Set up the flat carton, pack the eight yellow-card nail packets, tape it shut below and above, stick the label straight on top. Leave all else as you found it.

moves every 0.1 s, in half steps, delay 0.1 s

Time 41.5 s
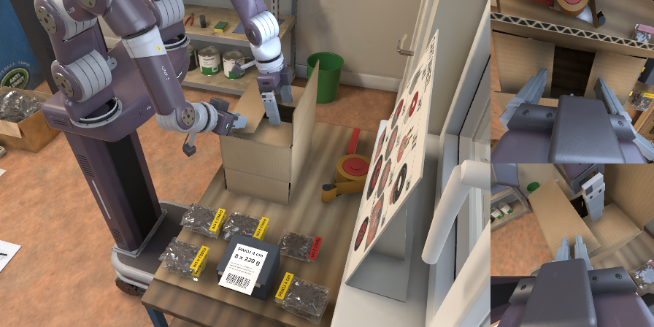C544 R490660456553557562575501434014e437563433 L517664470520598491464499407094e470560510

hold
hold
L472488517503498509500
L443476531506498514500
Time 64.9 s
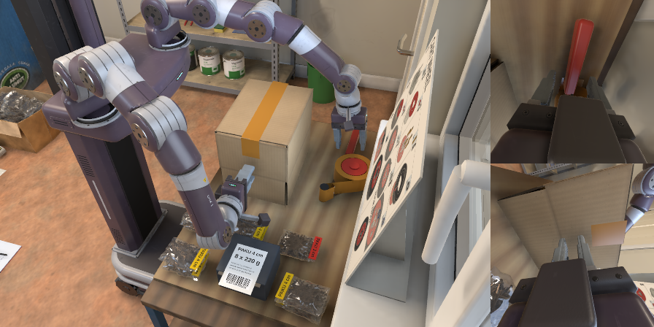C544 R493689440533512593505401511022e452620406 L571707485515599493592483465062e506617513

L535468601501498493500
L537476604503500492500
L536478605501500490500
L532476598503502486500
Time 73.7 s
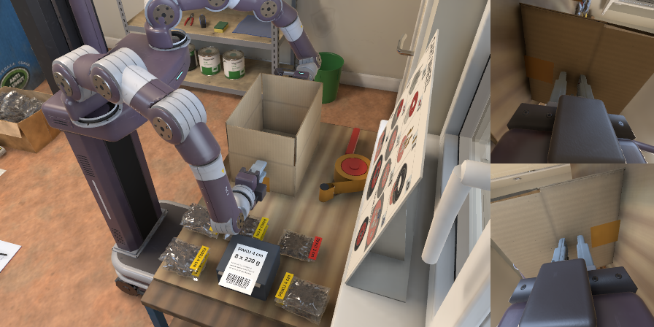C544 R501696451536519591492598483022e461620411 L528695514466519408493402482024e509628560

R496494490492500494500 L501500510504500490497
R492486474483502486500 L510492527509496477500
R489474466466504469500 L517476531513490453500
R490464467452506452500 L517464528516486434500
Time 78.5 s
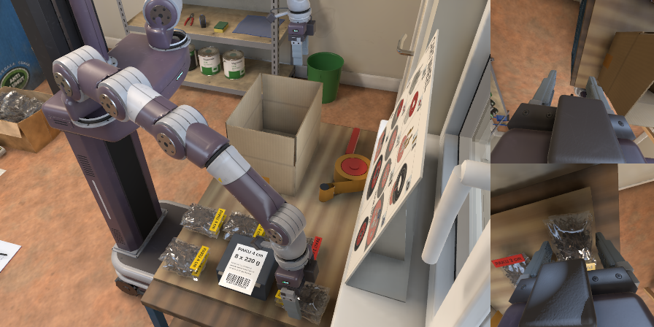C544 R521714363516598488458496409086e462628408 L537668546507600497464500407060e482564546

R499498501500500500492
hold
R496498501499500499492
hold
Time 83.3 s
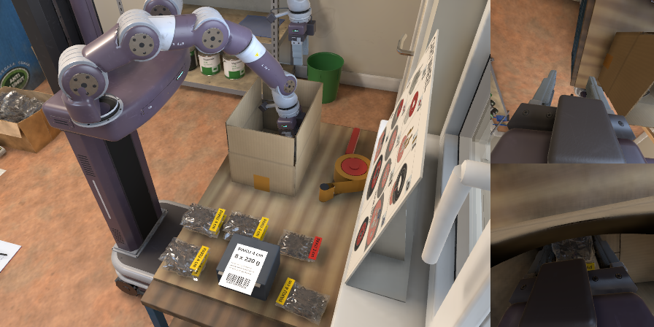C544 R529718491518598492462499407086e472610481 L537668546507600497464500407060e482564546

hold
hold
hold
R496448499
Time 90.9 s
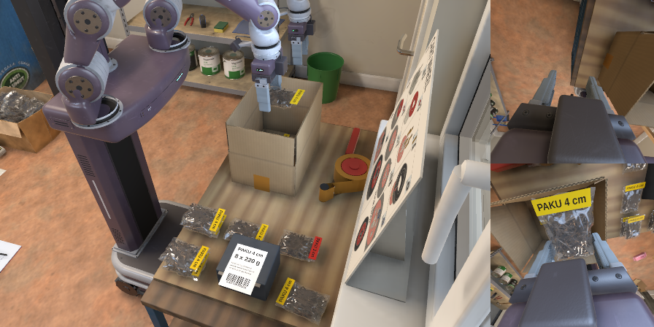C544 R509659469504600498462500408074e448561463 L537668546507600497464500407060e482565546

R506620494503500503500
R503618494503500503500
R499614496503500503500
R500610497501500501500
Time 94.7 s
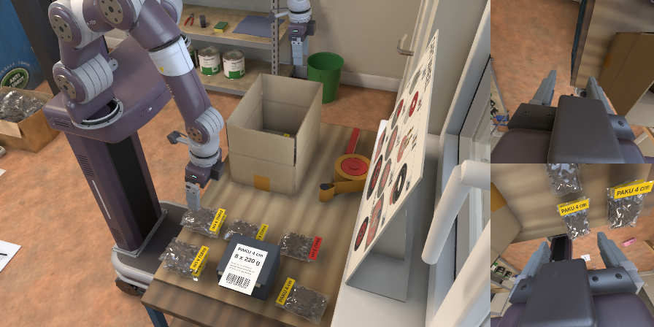C544 R462691421483598510460503408093e446571430 L537668546507600497464500407060e482565546

hold
hold
R494542503
R490584504500502500500
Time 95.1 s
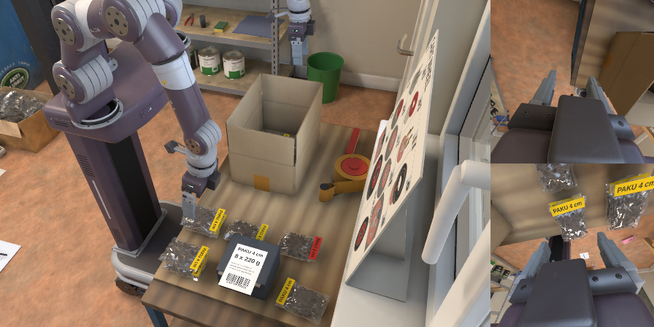C544 R460694420482598510460502408093e447574429 L537668546507600497464500407060e481565546

R490590504
R491570503
R493538504
R494512503
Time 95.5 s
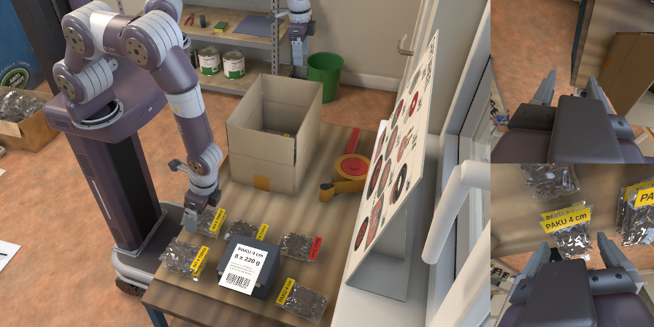C544 R459711421481598511459502409093e454587424 L538668545507600497464500407060e482565546

hold
R500498500500500500492
hold
R500500500500500500492
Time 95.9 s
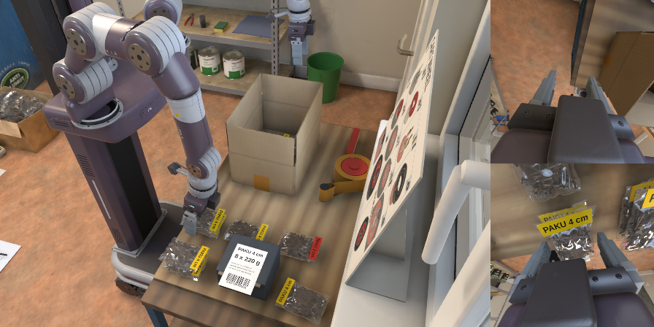C544 R458713421481598510459502409085e455589424 L537668546507600497464500407060e482565546

hold
R497498500500500500492
hold
hold
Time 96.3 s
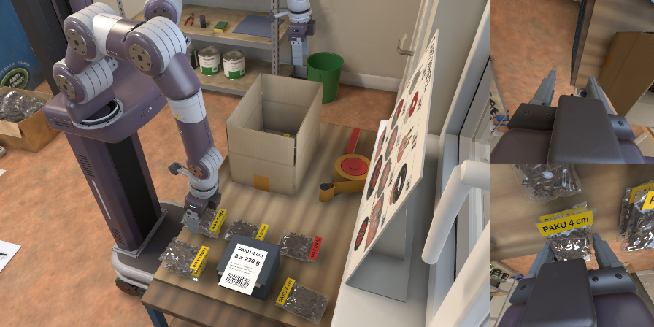C544 R458713421481598510459502409075e455589424 L537668546507600497464500407060e482565546

hold
R503458500499500499492
R507420499500494497500
R511406503503472497500
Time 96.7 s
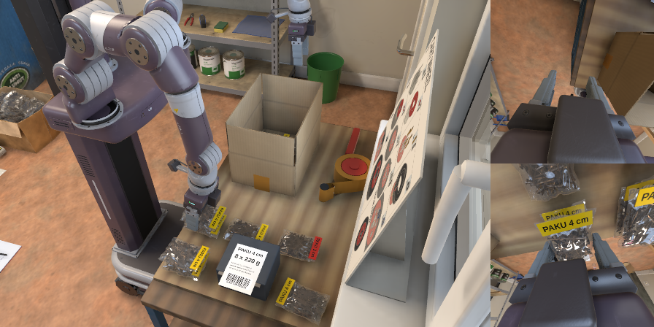C544 R459708421482598510460502409075e453586425 L537668545507600497464500407060e481565546

R517408509504446496500
R524414516503424492500
R527418519506408489500
R528420520506402489500
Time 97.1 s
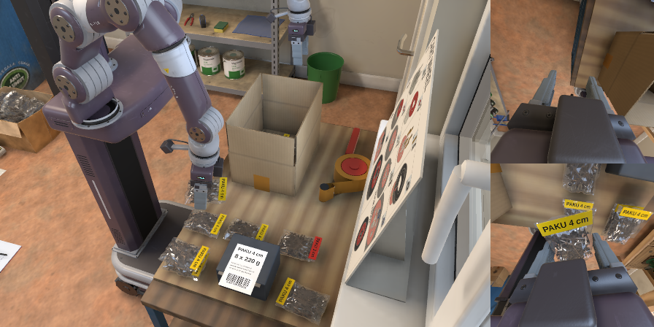C544 R463689423484599504503505400074e447571433 L537668546507600497464500407060e482565546

R530420521506400489500
R532420524506396489500
R534422529506394489500
R537430534503396489500
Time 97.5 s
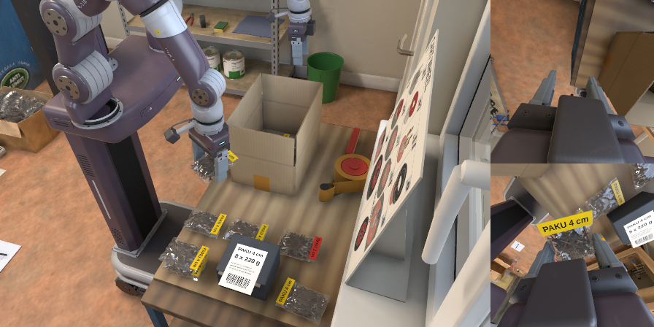C544 R470672428491600499572506431074e438559442 L537668546507600497464500407060e482565546

R542440543500396489500
R548454551499400490500
R552466558496404490500
R559480568492408489500
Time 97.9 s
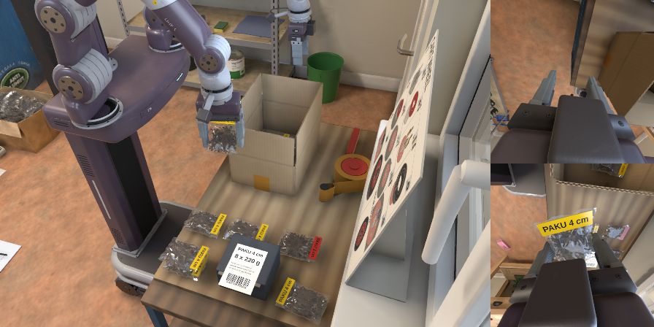C544 R480661438500600496600500500074e432554450 L537668546507600497464500407060e482565546

R566490578489408489500
R570498585489406489500
R573502594489408489500
R566508604493428496500
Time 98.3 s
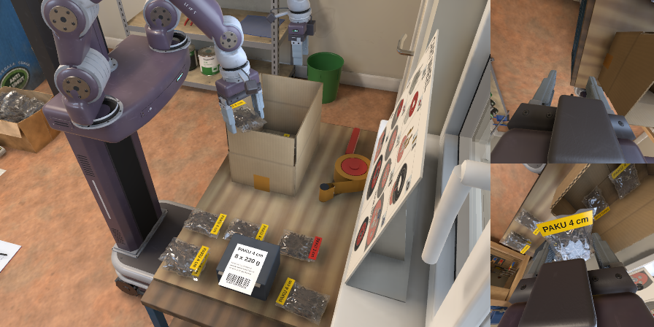C544 R495660455512599492576496565074e436555457 L537668546507600497464500407060e482565546

R557514612500452503500
R551520615503468509500
R549522618503474511500
R547524619504476513500
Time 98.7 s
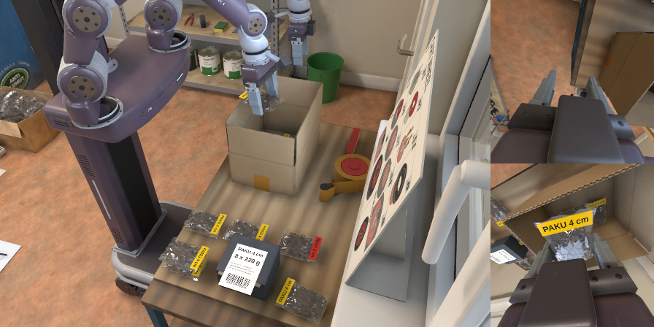C544 R507664478510599494550500587074e446561468 L537668546507600497464500407060e482565546

R543522612506480511500
R525514571503488506500
R507504524503496500500
hold
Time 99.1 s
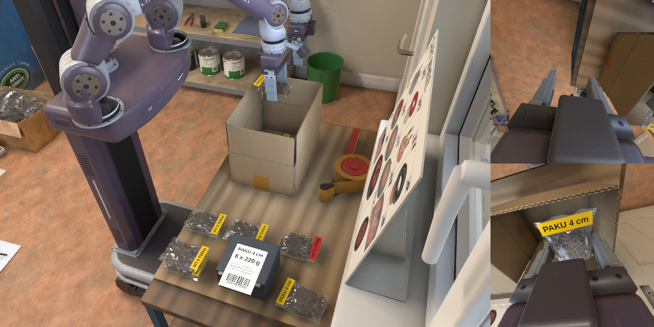C544 R515668498504600496538502592074e456573478 L538669546507600497464500407060e481565546

hold
hold
hold
R494546503500500503500
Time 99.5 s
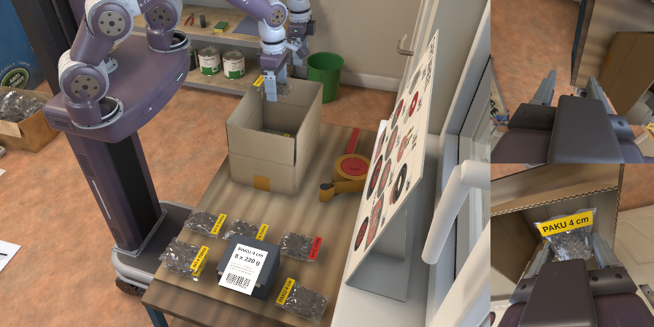C544 R514668497504600497539501592074e456573478 L537668546507600497464500407060e481565546

R489592506
R487608504501500501500
R489606503501500501500
R490604501501500501500
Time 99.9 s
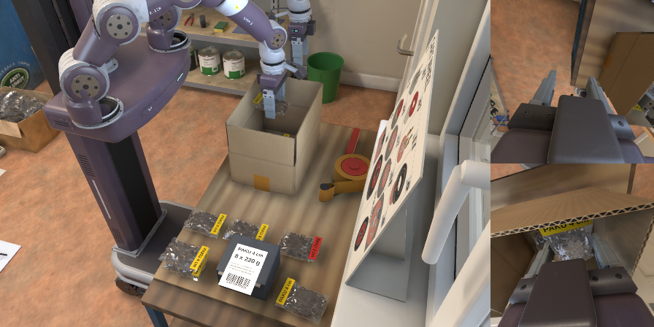C544 R513686498502600498539501592074e461581481 L537668546507600497464500407060e481565546

R490600501
R492594500
R493588499
R494572500
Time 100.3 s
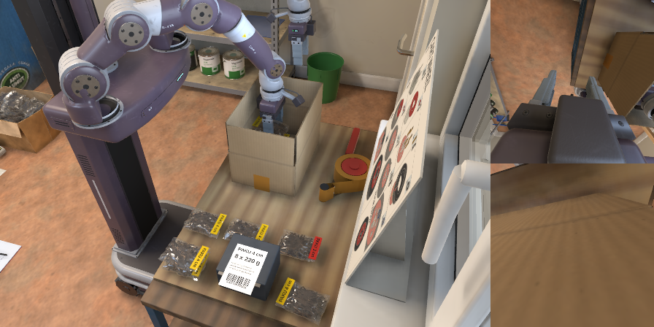C544 R511708499501600498539502592074e467596483 L537668546507600497464500407060e481565546

R494552500501500499516
R496526499
R497508497
hold
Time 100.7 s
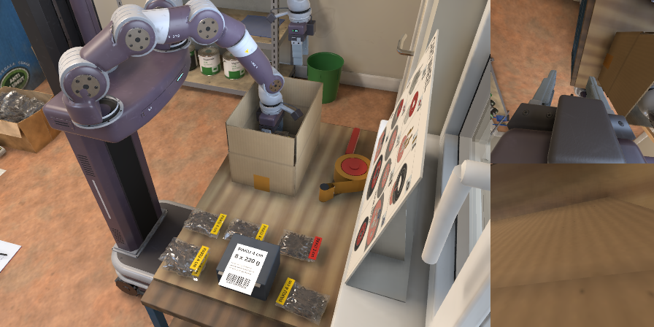C544 R511717499502600498539501592090e469605484 L537668546507600497464500407060e481565546

hold
hold
R500444500
R503392497
R503368497
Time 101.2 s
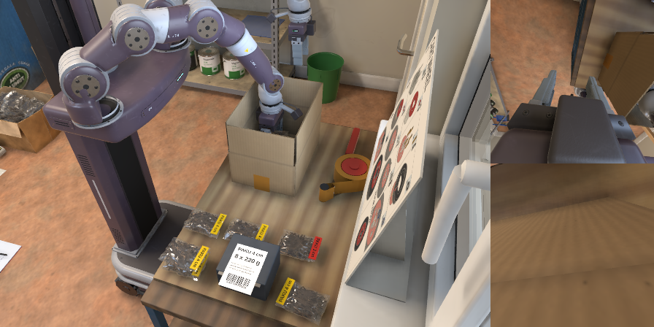C544 R511714499502600498539501592090e469602484 L538669546507600497464500407060e481565546

R503366497
R506362494499502499500
R506364489497504497500
R496382465499516499500
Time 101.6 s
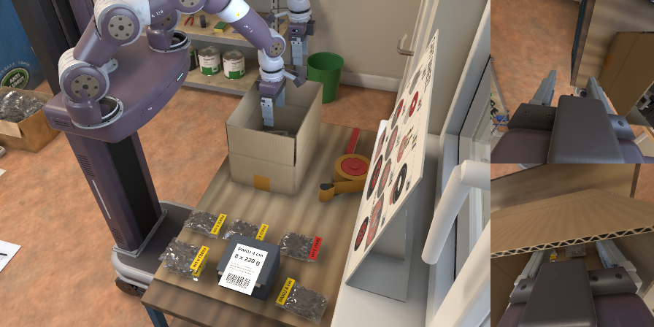C544 R513685498503600498539500592090e461582481 L537668546507600497464500407060e482565546

R482404436500530503500
R465432405501548504500
R453454381503562506500
R446468371504570507500
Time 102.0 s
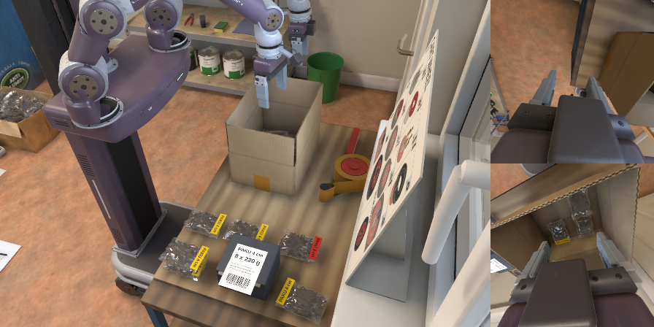C544 R510665486503600498558500582091e453567472 L537668546507600497464500407060e482565546

R442474372504576507500
R436484384501586504500
R429494393500598503500
R424500398499604501500
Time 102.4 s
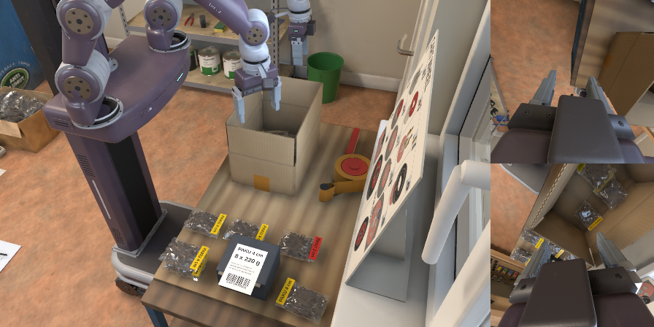C544 R498660460499600501593500538091e444559458 L537668546507600497464500407060e482565546

R423504399499606501504
R424512400499604501500e469484460
R424522400500602503500e479492459
R429538405500596503500e489506455
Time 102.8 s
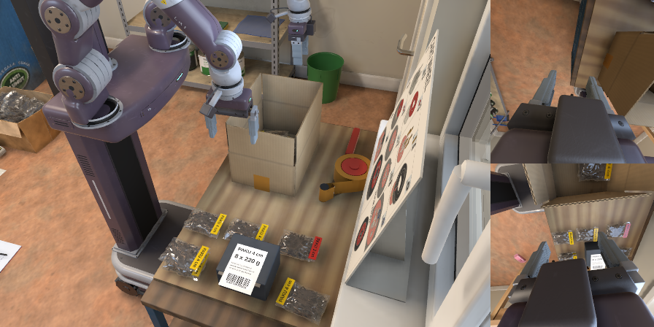C544 R483661438500600502593501462094e435554449 L537668546507600497464500407060e482565546

R431552408497592503500e498518449
R434564408497588503500e508526442
R434572408499586501500e512536429
R436576406497586500500e509544424
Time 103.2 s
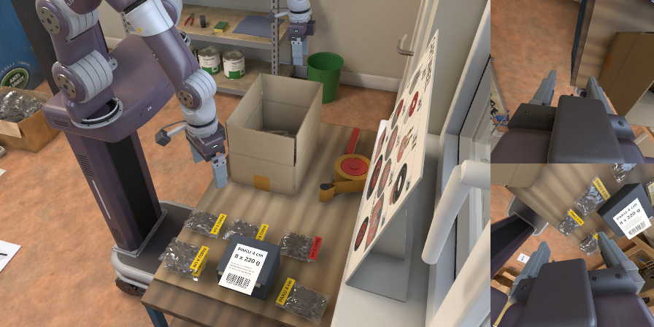C544 R469672418500600502547502412094e434557437 L537668546507600497464500407060e482565546

R436578406497586500500e505550417
R434578405499586501500
R438572412499580501500
R461546446497552500500
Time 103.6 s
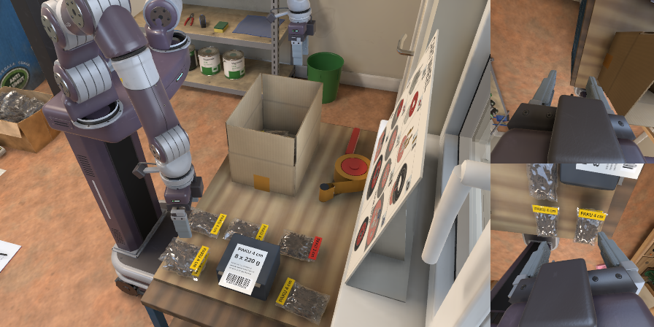C544 R456688398500600503486503401094e435568419 L537668546507600497464500407060e482565546

R485514481
hold
hold
R497500500
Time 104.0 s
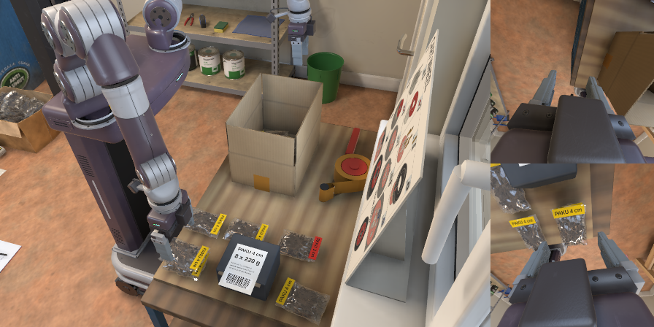C544 R451694391501600502464502407094e433573413 L537668546507600497464500407060e482565546

hold
R497522500
R499562501500498500500
R499586501500496500500
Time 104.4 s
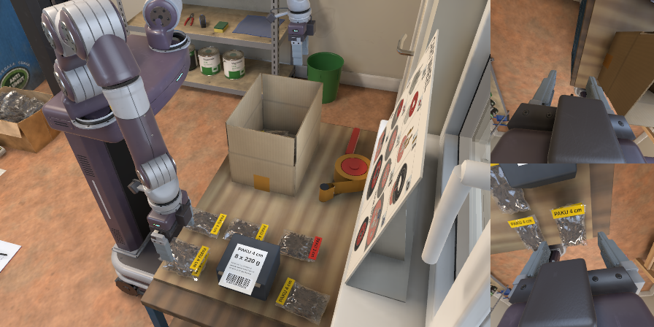C544 R451696391501600501464501407094e434574412 L537668546507600497464500407060e482565546

R497582500
R496556501
R497522503
R499502501
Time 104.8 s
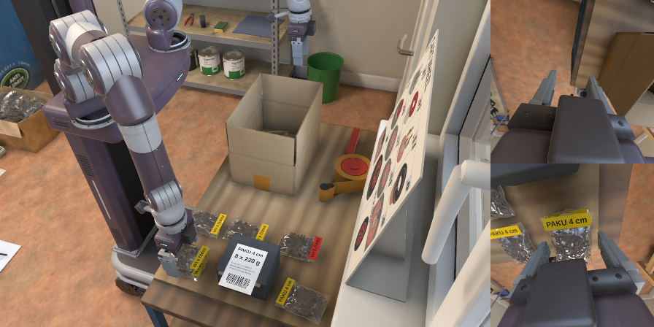C544 R451713391500600502466502406094e439588406 L537668545507600497464500407060e482565546

hold
R499498501500500500492
hold
R499500501500500500492
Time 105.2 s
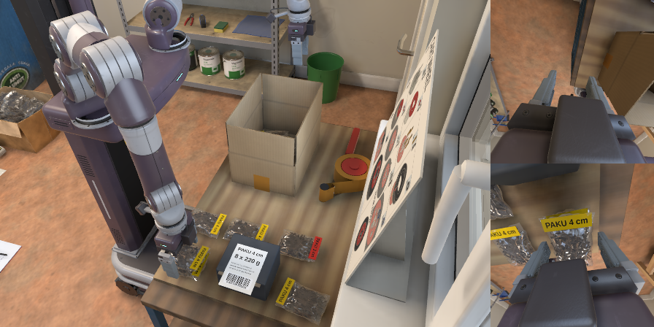C544 R451713391500600501466501406086e439588406 L537668546507600497464500407060e482565546

hold
R499498501500500500492
hold
hold
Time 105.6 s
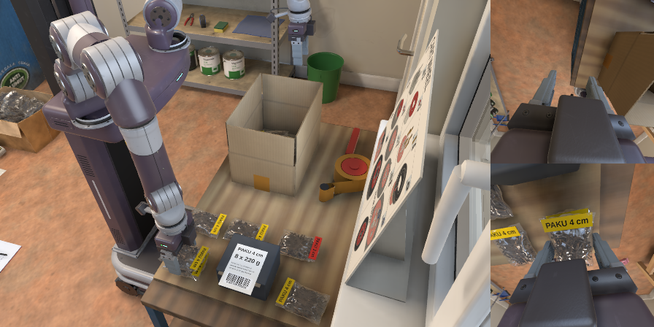C544 R451713392500600502466502406075e439588406 L537668546507600497464500407060e482565546

hold
R497498500500500500492
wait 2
R500458503500498500500
R503418506500494500500
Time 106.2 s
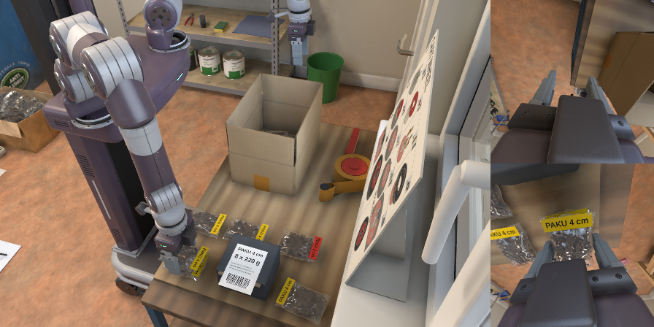C544 R451713391500600502466502406075e439588405 L537668546507600497464500407060e482565546

R513406521499474499500
R524410541500450500500
R536416560500426500500
R546420572500410500500
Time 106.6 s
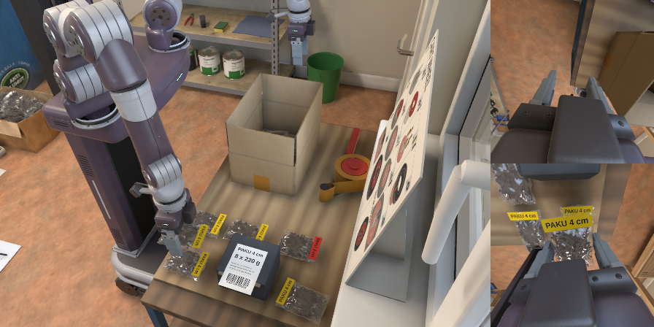C544 R453696396500600501484501401075e436573415 L537668546507600498464500407060e482565546

R549422578500404500500
R550420580501402501500
R550420580503402500500
R549424578503402500500
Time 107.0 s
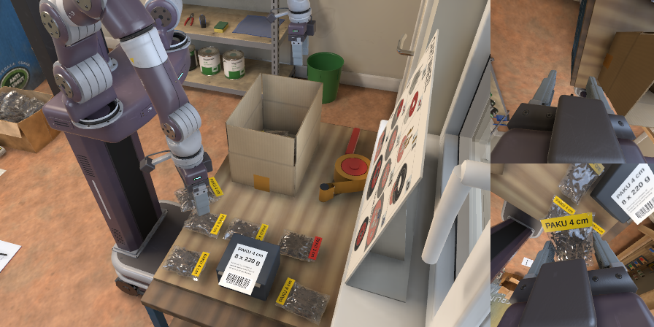C544 R464679411499600500551501414075e435561432 L537668546507600497464500407060e482565546

R550430580501402499500
R553438582501402499500
R556452585503402500500
R560464590503402500500
